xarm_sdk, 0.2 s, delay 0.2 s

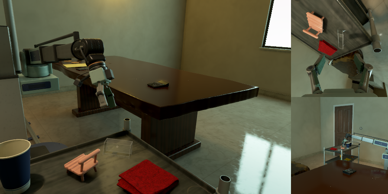R 72 -955 933, 1 -51 -86, 71 61 -35, 81. Base. Camera -285 -1596 1200, 61 73 -30, 78 -63 4
arm.set_servo_cartesian([72.0, -955.1, 933.3, -157.6, 21.6, 138.9])
arm.set_gripper_position(721)
base.move(0.0, 0.0, 0.0)

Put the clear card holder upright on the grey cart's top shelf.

arm.set_servo_cartesian([72.4, -946.8, 950.7, -157.8, 21.5, 138.9])
base.move(0.0, 0.2, 0.0)
